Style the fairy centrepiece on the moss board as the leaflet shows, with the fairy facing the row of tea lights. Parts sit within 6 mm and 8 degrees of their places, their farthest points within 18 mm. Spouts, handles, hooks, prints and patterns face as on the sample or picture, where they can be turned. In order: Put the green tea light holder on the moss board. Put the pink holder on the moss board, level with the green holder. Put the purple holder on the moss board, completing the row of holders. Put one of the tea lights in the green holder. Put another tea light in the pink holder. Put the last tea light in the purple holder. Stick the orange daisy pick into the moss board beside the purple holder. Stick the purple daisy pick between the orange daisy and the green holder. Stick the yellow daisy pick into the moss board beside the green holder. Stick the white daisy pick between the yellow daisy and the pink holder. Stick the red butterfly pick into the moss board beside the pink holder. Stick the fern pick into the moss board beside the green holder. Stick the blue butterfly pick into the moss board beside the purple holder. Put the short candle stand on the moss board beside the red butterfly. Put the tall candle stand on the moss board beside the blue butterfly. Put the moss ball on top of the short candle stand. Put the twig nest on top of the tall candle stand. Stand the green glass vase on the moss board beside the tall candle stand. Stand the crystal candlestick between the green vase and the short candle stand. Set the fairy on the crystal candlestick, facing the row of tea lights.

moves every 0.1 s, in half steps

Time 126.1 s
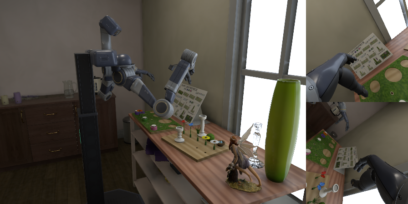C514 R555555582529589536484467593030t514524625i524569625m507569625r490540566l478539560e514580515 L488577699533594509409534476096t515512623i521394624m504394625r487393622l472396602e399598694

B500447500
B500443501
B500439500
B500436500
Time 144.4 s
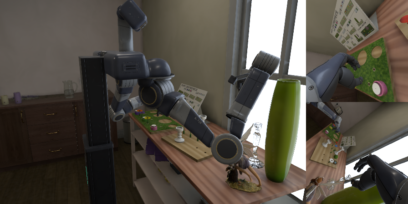C514 R599555474529589536484467593030t514524625i524569625m507569625r490540566l478539560e558580406 L513627643472591529440507421029t515475624i524431625m507431625r490460563l479461559e441602578

L562488413500514500500r500500502e528512497
L562488413500514500500r500500502e530510500
L561490412500516500500r500500502e535508504
L560488413500516500500e539506508
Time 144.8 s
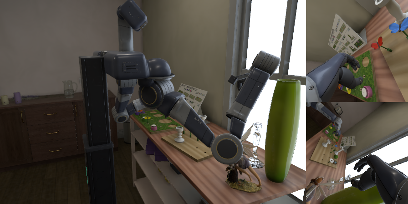C514 R599555474529589536484467593030t514524625i524569625m507569625r490540566l478539560e558580406 L528624623476591533431507428029t515475624i524431625m507431625r490460565l479461559e447605578

L561488414499514498500e546504511
L562488413500514500500e552502513
L562490413500514500500e558498514
L562490413500516500500e562496513
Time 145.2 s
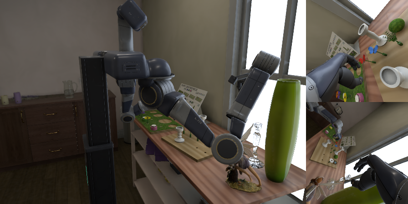C514 R599555474529589536484467593030t514524625i524569625m507569625r490540566l478539560e558580406 L542622604479591535423507436029t515475624i524431625m507431625r490460566l479461559e458605580

L561488414500516500500e568494514
L561488414500514500500e574492512
L561488414499514498500e579488506
L562488413499516498500e581486502
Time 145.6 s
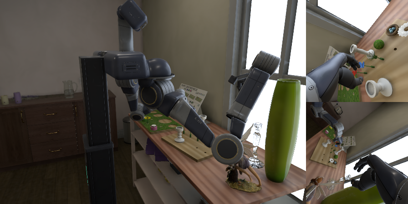C514 R599555474529589536484467593030t514524625i524569625m507569625r490540566l478539560e558580406 L556619585484591537417507445029t515475624i524431625m507431625r490460566l479461559e474604583

L561488412500516500500e584482495
L562488413502516499500e584480489
L562488413502516499500e582478483
L560490413500514500500e582476476
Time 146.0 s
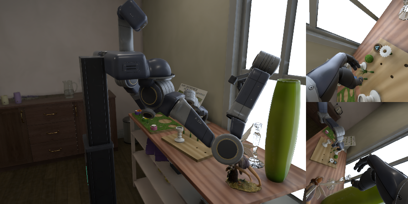C514 R599555473529589536484467593030t514524625i524569625m507569625r490540566l478539560e558580406 L571617566488591540411508456029t515475624i524431625m507431625r490460566l479461559e493599581

L560490413499514498500e578474471
L561494414499516498500
L561500414499516498500
L559516416500514497500
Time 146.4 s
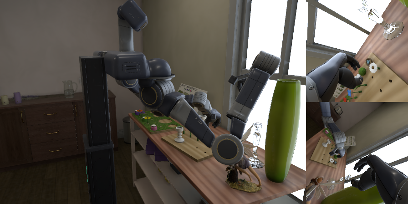C514 R599555473529589536484467593030t514524625i524569625m507569625r490540566l478539560e558580406 L585617547493591541406508466029t515475624i524431625m507431625r490460566l479461559e509594573

L554534425502514499500
L534564452500510500500e517500470
L516586481499508498500e490516487
L503588508e474524499
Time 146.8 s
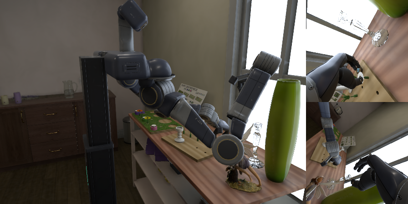C514 R599555473529589537484467593030t514524625i524569625m507569625r490540566l478539560e558580406 L592632538495591542404508473029t515475624i524431625m507431625r490460566l479461559e514594565

L495576524e471522504
L493554528
L494534525
L496518518
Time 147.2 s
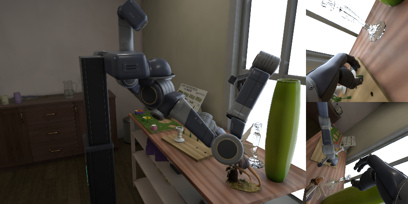C514 R599555473529589537484467593030t514524625i524569625m507569625r490540566l478539560e558580406 L592643543496591542404508473029t515475624i524431625m507431625r490460566l479461559e509598566

L497508512
L498504507
hold
hold
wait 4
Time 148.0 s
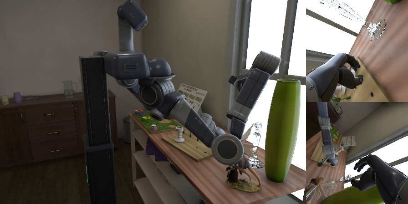C514 R599555473529589537484467593030t514524625i524569625m507569625r490540566l478539560e558580406 L592643544496591542404508473029t515475624i524431625m507431625r490460566l479461559e508598567

L495498504
hold
hold
hold
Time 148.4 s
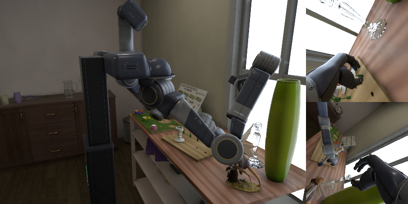C514 R599555473529589537484467593030t514524625i524569625m507569625r490540566l478539560e558580406 L592643544496591542404508473029t515475624i524431625m507431625r490460566l479461559e507598567

L497506510
L496514518
L496520525502500499500
L496520528
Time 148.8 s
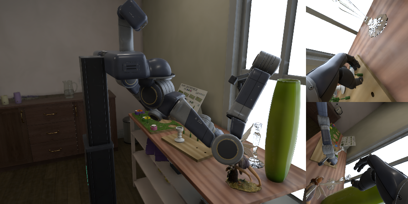C514 R599555473529589537484467593030t514524625i524569625m507569625r490540566l478539560e558580406 L591647549496591542404509473029t515475624i524431625m507431625r490460566l479461559e505599568

L496520528
L495518526
L496514521
L496510515
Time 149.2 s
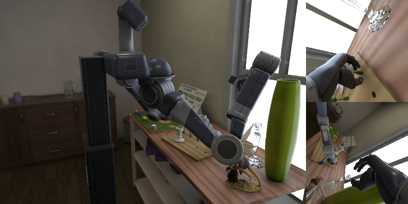C514 R599555473529589537484467593030t514524625i524569625m507569625r490540566l478539560e558580406 L591651553496591542404509473029t515475624i524431625m507431625r490460566l479461559e502601570

hold
L497500502
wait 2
Lt500495500i500504500m500505500
hold
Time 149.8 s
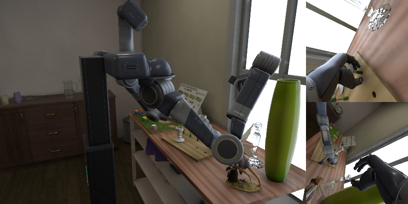C514 R599555473529589537484467593030t514524625i524569625m507569625r490540566l478539560e558580406 L591651554496590542404509473027t515474624i524432625m507432625r490460566l479461559e502601570

hold
Lt500496500i500504500m500505500
Lt500496500i500504500m500505500
Lm500505500
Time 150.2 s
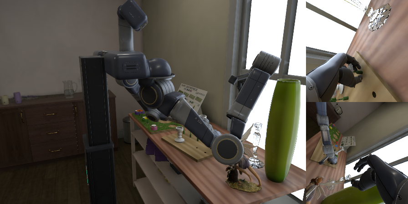C514 R599555473529589537484467593030t514524625i524569625m507569625r490540566l478539560e558580406 L591651554496591542404509473015t515469624i524437625m507439625r490460566l479461559e502601570

Lt500496500i500504500m500505500
Lt500496500i500504500m500505500
Lt500496500i500504500m500505500
Lt500496500i500504500m500505500
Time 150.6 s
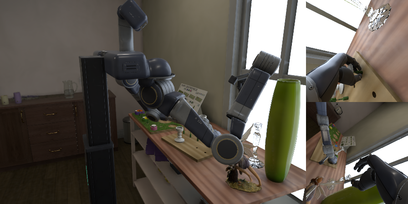C514 R599555473529589537484467593030t514524625i524569625m507569625r490540566l478539560e558580406 L591651554496591542404509473007t515465624i524442625m507444626r490460566l479461559e502601570

Lt500501500i500504500m499500500
Lt500499499i499500500m499502499
Lt500491497i499502499m499505497r500500499l500500499
Lt501484495i498505498m500508496r500500497l500500497
